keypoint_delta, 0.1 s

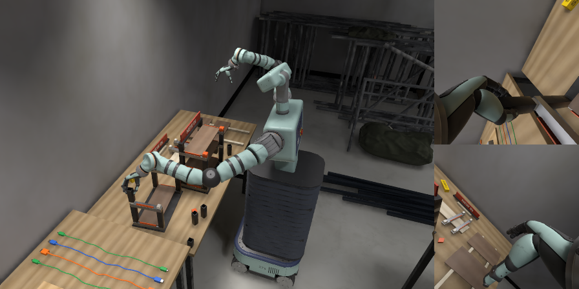R 53 865 1878, 0 100 0, -94 1 33, 81, tips 13 -10 103, 18 89 104, 3 90 105. L -403 1103 1125, -12 89 -44, 97 1 -23, 20, tips 13 -24 104, 17 -56 105, 3 -57 105. Base. Camera 1336, 1 59 81, 100 -1 0

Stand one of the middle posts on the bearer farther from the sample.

R500500500 L501505500485499503514500496t501486496i500510497m500505498 B500500500
